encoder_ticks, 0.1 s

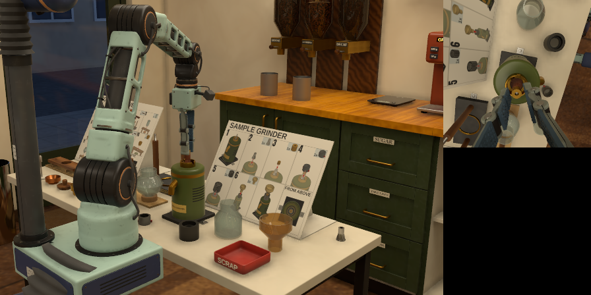R joints -25 20 2 91 0 69 -90, 472 220 232, 0 0 -100, -90 -44 0, 26. Torso joints 244. Base. Camera -605 -959 656, 70 67 -26, 69 -72 0
1764,2276,2067,3083,2045,2834,1028,26,244,0,0,2048

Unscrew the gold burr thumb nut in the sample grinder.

1727,2279,2019,3077,2062,2840,1331,26,244,0,0,2048
